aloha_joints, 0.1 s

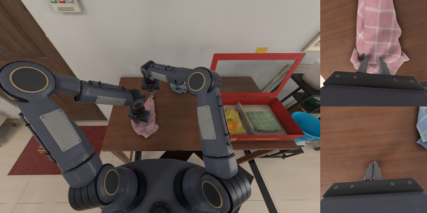R joints -20 66 16 59 -41 65 46, 595 58 38, 14 0 -99, 1 -100 0, 2. L joints 9 37 34 119 -53 51 44, 378 110 18, 0 0 -100, -32 -95 0, 30. Torso joints 426. Base. Head 0 54. Camera 46 1 650, 58 0 -81, 0 -100 0
[0.165, 0.654, 0.589, 2.071, -0.928, 0.894, 0.762, 0.28, -0.358, 1.152, 0.276, 1.022, -0.707, 1.129, 0.800, 0.02, 0.426, 0.000, 0.000, 0.000, 0.001, 0.948]

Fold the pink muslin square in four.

[0.162, 0.659, 0.585, 2.073, -0.934, 0.889, 0.767, 0.28, -0.358, 1.152, 0.276, 1.021, -0.707, 1.130, 0.800, 0.01, 0.426, 0.000, 0.000, 0.000, 0.003, 0.948]
